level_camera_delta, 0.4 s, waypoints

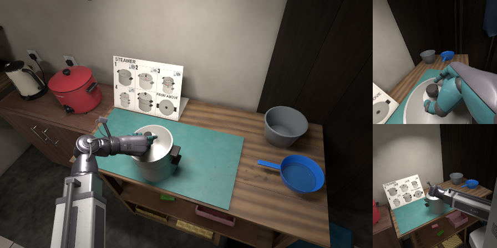R -196 643 486, 21 65 73, 97 -2 -26, 27, tips 15 15 122, 15 80 123, 7 34 80, -8 31 75, -18 32 67. Base. Camera 889, -5 77 64, 100 7 0

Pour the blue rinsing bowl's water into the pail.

R518467496501505501494t500505500i500495500m499502507r500501502l500501503 B500500500
